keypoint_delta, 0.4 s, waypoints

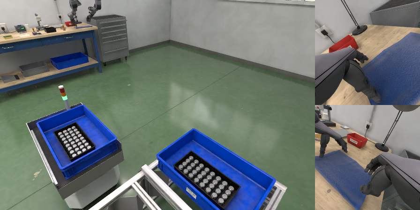R -1241 560 3496, -24 95 -20, -79 -7 61, 40, tips 15 19 124, 23 74 125, 5 75 125, -13 74 122, -34 75 109. L -1444 620 3402, 18 98 8, 42 0 -91, 96, tips 15 12 123, 26 -105 124, 5 -107 125, -16 -106 122, -40 -102 103. Base. Camera 1046, 0 56 83, 100 0 0

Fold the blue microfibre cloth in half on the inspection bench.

R500500500496499503503500498t500500500i500500500m500500500r500500500l500500500 L501508500t500501500i500500500m500500500r500500500l500500500
